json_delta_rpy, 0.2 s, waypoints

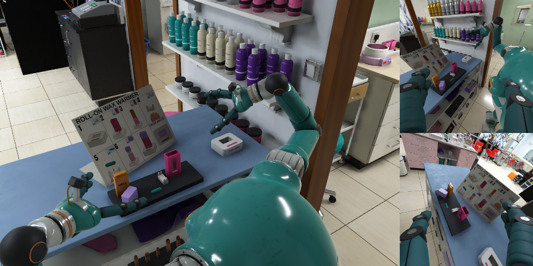R 334 -307 1210, 78 36 -51, 59 -69 42, 126, tips 0 -75 146, 12 73 147, -12 73 147. L 274 175 1242, 21 -94 -28, -98 -20 -6, 126, tips 0 75 145, 12 -74 147, -12 -74 147. Base. Camera -216 506 1752, 50 -68 -54, -81 -59 -1

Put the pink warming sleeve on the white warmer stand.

{"right": {"position": {"x": 25.0, "y": 4.0, "z": -14.8}, "rotation": {"roll": -2.1, "pitch": 4.7, "yaw": 1.9}, "grip": 0.86, "thumb": {"thumb_x": 0.0, "thumb_y": 12.0, "thumb_z": 0.0}, "index": {"index_x": 0.0, "index_y": -12.0, "index_z": 0.0}, "middle": {"middle_x": 0.0, "middle_y": -12.0, "middle_z": 0.0}}, "left": {"position": {"x": -0.1, "y": -0.2, "z": 0.1}}}
